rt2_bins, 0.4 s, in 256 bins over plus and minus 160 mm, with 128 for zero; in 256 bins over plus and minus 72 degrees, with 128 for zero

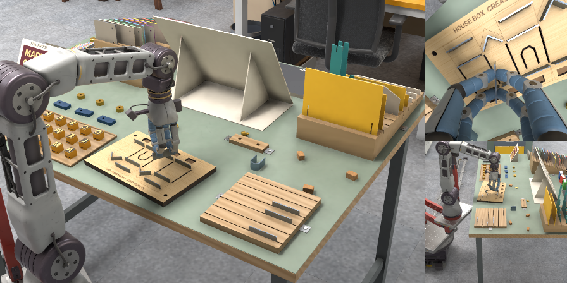R 666 99 905, 0 -2 -100, 10 99 -2, 0, tips 18 -7 146, 18 6 146, -18 6 146, -18 -7 146. Base. Camera 124 -1143 1758, 41 75 -53, 87 -50 -3

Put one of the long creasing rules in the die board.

0 97 192 124 128 128 164 255 128 128 128 128 128 128 128 128 128 128 128 128 128 128 128
